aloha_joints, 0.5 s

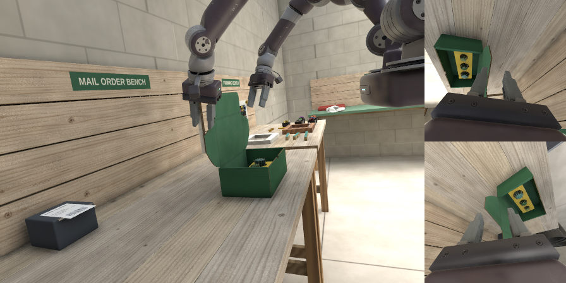R joints 13 16 40 78 34 42 -101, 519 -210 265, 23 32 -92, -88 47 -6, 54. L joints 11 25 39 67 37 41 -124, 565 195 245, 27 -35 -90, 96 10 25, 36. Torso joints 858. Base. Camera 213 885 301, 43 -89 -15, -90 -41 -13
[0.187, 0.438, 0.689, 1.178, 0.639, 0.719, -2.171, 0.38, 0.227, 0.287, 0.690, 1.362, 0.591, 0.724, -1.759, 0.57, 0.858, 0.000, 0.000, 0.000]

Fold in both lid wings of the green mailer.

[0.187, 0.435, 0.691, 1.180, 0.641, 0.719, -2.173, 0.38, 0.168, 0.418, 0.714, 1.181, 0.631, 0.701, -2.151, 0.48, 0.858, 0.000, 0.000, 0.000]
